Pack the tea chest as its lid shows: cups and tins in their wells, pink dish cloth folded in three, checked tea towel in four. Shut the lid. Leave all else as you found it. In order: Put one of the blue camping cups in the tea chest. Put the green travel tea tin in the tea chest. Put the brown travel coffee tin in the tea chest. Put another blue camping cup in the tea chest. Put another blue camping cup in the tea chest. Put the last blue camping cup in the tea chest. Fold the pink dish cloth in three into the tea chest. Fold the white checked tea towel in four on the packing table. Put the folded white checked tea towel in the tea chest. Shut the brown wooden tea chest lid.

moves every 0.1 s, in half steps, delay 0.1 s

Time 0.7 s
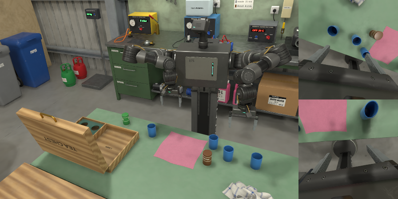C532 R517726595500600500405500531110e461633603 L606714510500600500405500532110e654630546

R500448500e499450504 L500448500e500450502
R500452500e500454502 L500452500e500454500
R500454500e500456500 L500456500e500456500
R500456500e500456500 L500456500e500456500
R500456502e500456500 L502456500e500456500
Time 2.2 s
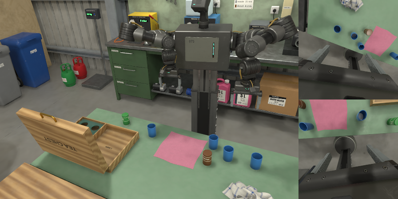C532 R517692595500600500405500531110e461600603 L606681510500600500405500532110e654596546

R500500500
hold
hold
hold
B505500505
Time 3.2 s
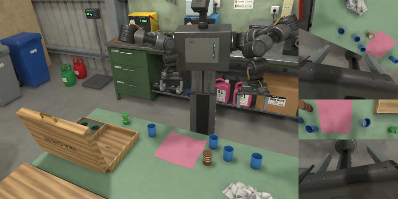C532 R520692576500600499402501522110e465600572 L617680500500600499402500522110e664596538

L504500499 B552502548
B543502539
R500496512 B529501528
B513500514
R496498509 L494494509 B503500507
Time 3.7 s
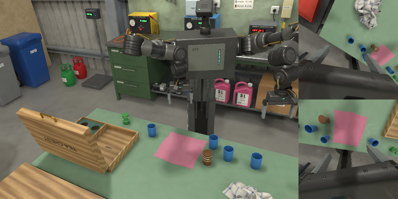C532 R529693546500600500400500508110e473600541 L635681484500600500400500508110e674596531

B499500512
B499500524
R504498499 L504502499 B500500535
L509504496 B500500544
B500500552
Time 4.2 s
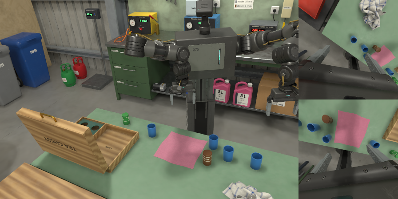C532 R535692543500600500400500500110e482600531 L645680489500600500400500501110e682596540

L504500501 B500500560
B500500567
B500500572
L502498502 B500500578
B500500582
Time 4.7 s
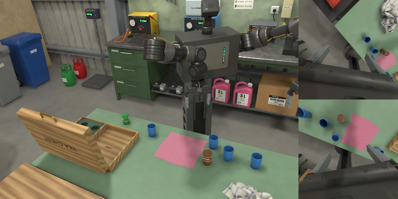C532 R554692537500600500402500480110e502600516 L673680506500600500402500480110e697596561

R504500499 L504502501 B500500585
B500500585
B500500587
B500500585
R498500502 B500500582
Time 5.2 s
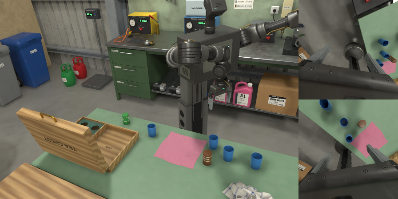C532 R587692535500600500414500449110e548600497 L709681545500600500414500449110e714596609

B500500579
B500500575
B500500569
B500500562
B500500555
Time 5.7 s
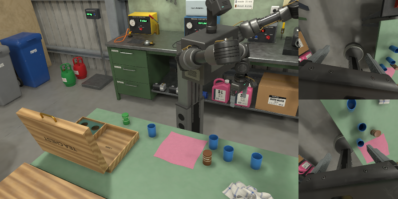C532 R612692541500600500430500428110e583600494 L727681583500600500430500428110e715596646

L496498497 B500500546
B500500536
R496500497 B500500527
B500500517
R496500497 L499500496 B499500507
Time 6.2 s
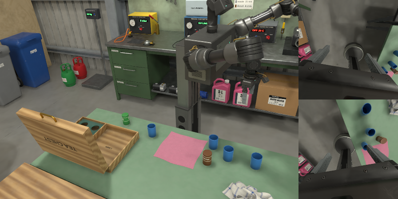C532 R623692547500600500441500420110e599600496 L732681604500600500440500420110e713596661

B493500499
B482500495
B468501491
B455501487
B445501485
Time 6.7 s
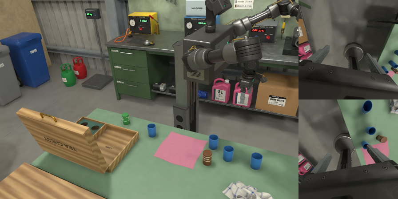C532 R619693549500600501441500420110e593600499 L728682606499600500440500420110e707596665

B438501485
B434501483
B434501483
B437501483
B442501484
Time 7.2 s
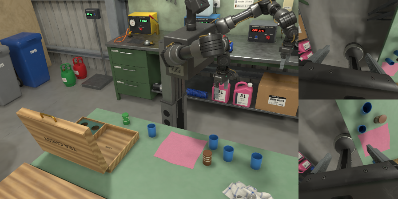C532 R585692569500600500435500424110e554600521 L697680619500600500435500424110e680596678

B450501486
B462501491
B474500494
B489500498
hold
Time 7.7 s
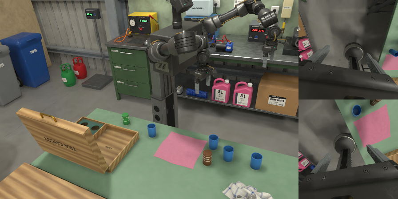C532 R565692581501600500433500426110e537600532 L679680627501600500433500426110e668596685

hold
hold
hold
hold
hold
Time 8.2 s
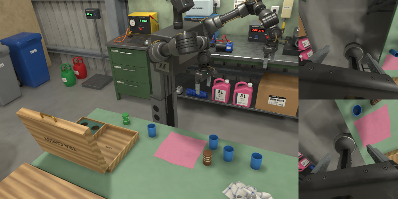C532 R566692580500600500433500426110e536600533 L680681626500600500432500426110e667596685

hold
hold
hold
hold
hold
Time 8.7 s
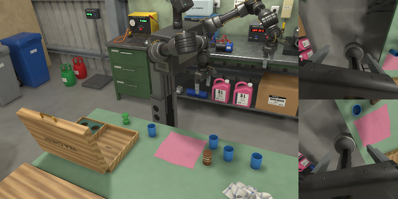C532 R566693580500600500432500426110e536600533 L681681626500600500432500426110e667596685

L494506501500502502500
L490520500497506504500
L485536501495510505500e522538514
L479548502492512509500e530554524
L475560505490514510500e537574532
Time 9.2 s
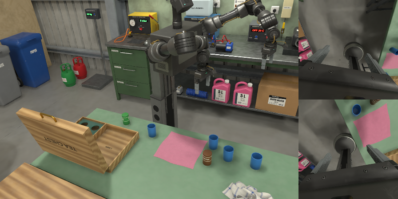C532 R566692580500600500432500426110e536600533 L678685626498600498429497430110e671603688

L469566510488516510500e537582540
L469568514484516509500e535592550
L470566517480516508500e531598561
L475564524478514506500e526604574
L484556531477510502500e518602585
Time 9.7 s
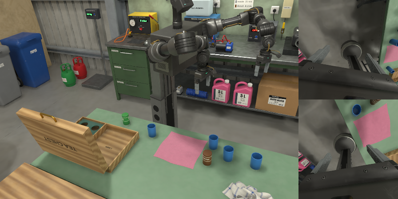C532 R566692580500600500432500426110e536600533 L671700628489599487422484440110e678621697

L492550541476508497500e506598593
Re500500500 L502542549477504491500e497592599
L513534558480502486500e488580602
L522526564483498482500e480570602
L529518569486496479500e474550601
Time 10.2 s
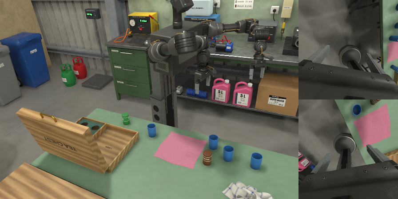C532 R566692581500600500432500426110e536600533 L671713641494595468417478449110e677647725

L533510572491496476500e471536594
L535504572495496475500e471524586
L531498567496496477500e471512576
L529494561498496479500e471508562
L523492549502498482500e478502547
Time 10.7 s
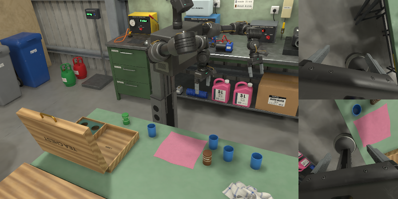C532 R566692581500600500432500426110e536600533 L679715658514591462415491447110e670653746

L517494536503498484500e486502532
L512496523502498490500
hold
hold
hold
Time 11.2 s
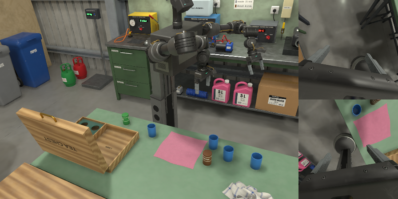C532 R566692581500600500432500426110e536600533 L682713665523590463416500446110e668653750

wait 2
R502500500500502500500
R506502501502508500500
R512502502504518501500
R518504502506528501500
R524506503505534503500
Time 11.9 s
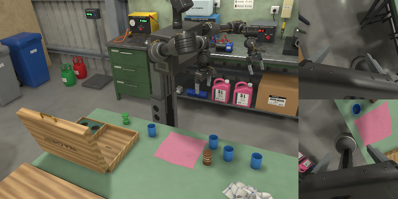C532 R568693581500600502427501432110e536601532 L682713665523590464416500446110e668653750

R532508502507542504500
R538510503509552504500e514514503
R542510502509560506500e514514501
R549512498511566508500e516518501
R556514497511574508500e516522499
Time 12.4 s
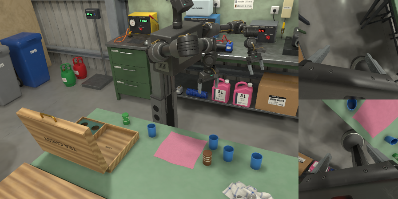C532 R575695582498600508407501464110e539604532 L682713665523590464416500446110e668653750

R559518491513580509500e515526499
R564520488512586511500e517530497
R569524483514592513500e517532497
R570526475513596515500e518534500
R573528470513600517500e518536500
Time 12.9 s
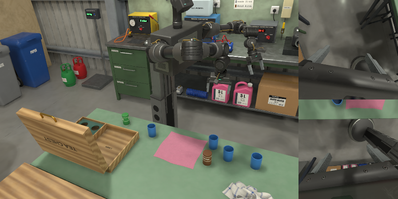C532 R591699579499598520406492534110e544611532 L682713665523590464416500446110e668653750

R574530464513602519500e518536500
R574534456514608521500e522542502
R572538447514610523500e516542499
R569540440516610524500e516540501
R567542432516612524500e518542504
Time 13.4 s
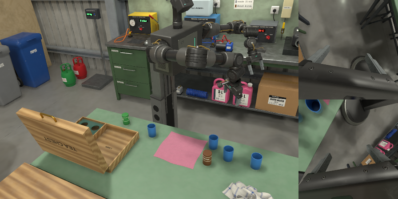C532 R612708568506595532481470593110e550622533 L682713665523590464416500446110e668653750

R562542427516612524500e516546503
R556544422515612525500e517544505
R549546416518610524500e516542509
R544544413516608524500e517544507
R537542407516608522500e511548508
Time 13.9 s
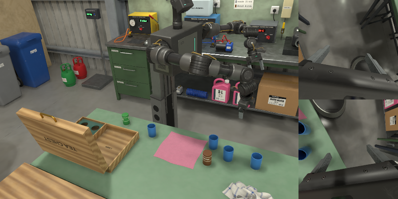C532 R626719549518592535570464561110e555633534 L682713665523590464416500446110e668653750

R529542408518604520500e511546506
R520536408517600518500e509542504
R514534409517596516500e507540505
R509532412518592514500e507540507
R505528415516586511500e508540510
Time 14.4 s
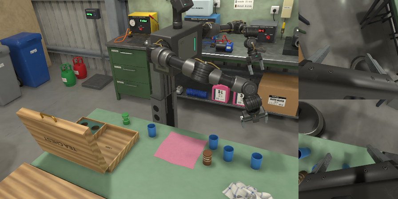C532 R632729526530591528594476478110e557644537 L682713665523590464416500446110e668653750

R500524420516580511500e508534512
R494520425515576509500
R492516429513570507500
R490514437513564505500e504530509
R491510443512556502500e503524507
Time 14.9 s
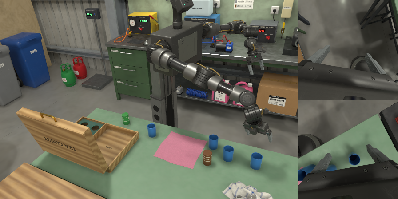C532 R631734507538591517561490421110e560653540 L682713665523590464416500446110e668653750

R490508449510550502500e501520504
R489506455508544502500e503520507
R489504465508538500500
R491502472506530499500
R494502478504522499500
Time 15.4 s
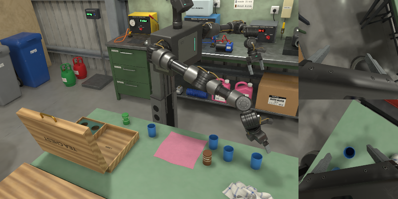C532 R629736496542590510528498404110e560657541 L682713665523590464416500446110e668653750

R495502485502514500500
R498500491502510500500
hold
R500500500
hold
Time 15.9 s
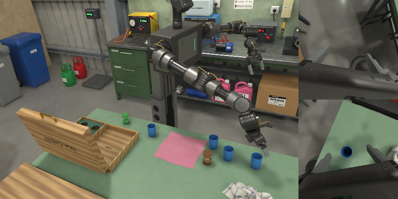C532 R628736493543590507516500401110e560658541 L682713665523590464416500446110e668653750

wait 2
R502502502
R503506505500502498500
R506512509500504498500
R510518512500506498500
R516522520503506496500e500510502
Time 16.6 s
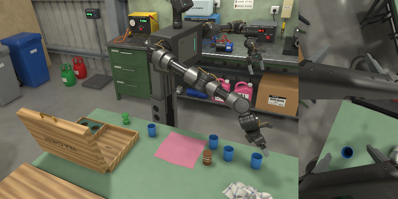C532 R629738494544590506514500401110e560659541 L682713665523590464416500446110e668653750

R520526524503510495500
R521528529501512494500
R522530531501512496500
R522526533503514496500
R524524535505514497500e495520503
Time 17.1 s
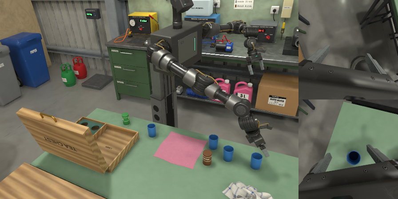C532 R635746502548588503504502400110e558663541 L682713665523590464416500446110e668653750

R524516533503516496500e494520501
R524512535502516498500e493522503
R520500531502516498500e487520495
R516494524502516500500e484522497
R511486515502516500500e484522497
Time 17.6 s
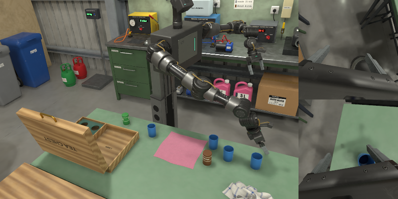C532 R640748509549587499491504400110e556667541 L682713665523590464416500446110e668653750

R505482507502518502500e482522496
R498476498500516502500e481522494
R492472490500516502500e481522494
R485470483500516502500e481522494
R480470476499516504500e480518496
